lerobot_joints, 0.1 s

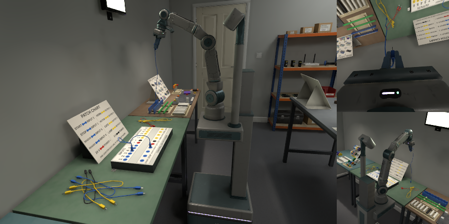R joints 34 3 36 60 -6 96 10, 490 -20 616, 37 -6 -93, 17 99 0, 11. Torso joints 520. Base. Camera 36 1477 639, 24 -92 -32, -97 -23 -5
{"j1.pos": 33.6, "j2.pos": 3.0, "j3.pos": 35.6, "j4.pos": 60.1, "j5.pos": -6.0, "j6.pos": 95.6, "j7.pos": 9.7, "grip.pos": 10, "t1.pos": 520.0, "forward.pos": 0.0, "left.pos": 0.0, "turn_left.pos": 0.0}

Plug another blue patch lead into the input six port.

{"j1.pos": 33.7, "j2.pos": 2.9, "j3.pos": 35.6, "j4.pos": 60.2, "j5.pos": -6.0, "j6.pos": 95.6, "j7.pos": 9.7, "grip.pos": 0, "t1.pos": 520.0, "forward.pos": 0.0, "left.pos": 0.0, "turn_left.pos": 0.0}
